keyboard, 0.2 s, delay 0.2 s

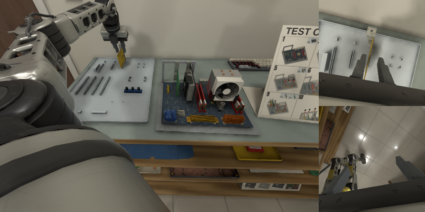R 515 101 -196, 0 100 0, 69 0 -72, 110. L -203 278 703, 1 93 37, 100 0 -3, 28. Base. Head 46 45. Camera 374, 0 70 71, 100 0 0

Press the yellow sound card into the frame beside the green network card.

L> f5
